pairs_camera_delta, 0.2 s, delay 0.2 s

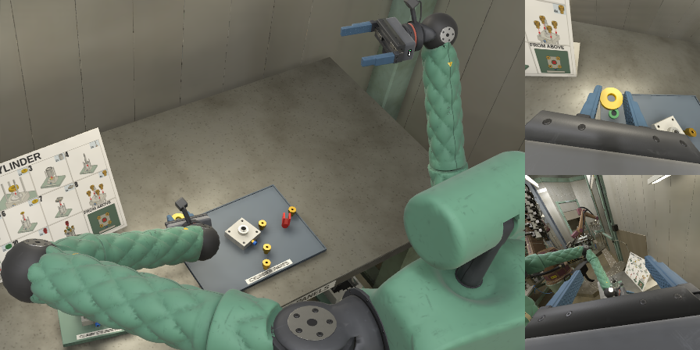R 211 -292 1645, -95 20 -24, -31 -68 66, 110. L -224 115 1951, -37 -23 90, 92 -20 33, 38. Base. Camera 1656, 12 -68 -73

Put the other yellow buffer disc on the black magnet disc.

R: position x=-1 y=+0 z=+0 | L: position x=-62 y=+27 z=-87 rotation rx=+1.7 ry=-10.0 rz=-10.2 grip=-10 | base forward=+0 left=+0 turn_left=+0.0
